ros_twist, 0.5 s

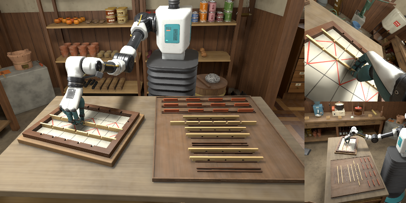R 699 -299 45, -9 4 -100, 99 -4 -9, 1, tips 15 39 124, 20 55 124, 4 54 123, -9 38 59, -21 38 55. Base. Camera 1329 141 531, -85 -19 -50, -20 98 -3

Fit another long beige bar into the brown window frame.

twist: {linear: {x: 0.000, y: 0.001, z: -0.005}, angular: {x: 0.00, y: 0.00, z: 0.00}}
gripper: {position: 0.008}
thumb: {thumb_x: 0.002, thumb_y: -0.049, thumb_z: 0.014}
index: {index_x: -0.001, index_y: 0.028, index_z: 0.008}
middle: {middle_x: -0.001, middle_y: 0.025, middle_z: 0.009}
ring: {ring_x: 0.000, ring_y: 0.000, ring_z: 0.000}
little: {little_x: 0.000, little_y: 0.000, little_z: 0.000}
cmd_vel: {linear: {x: 0.000, y: 0.000}, angular: {z: 0.000}}
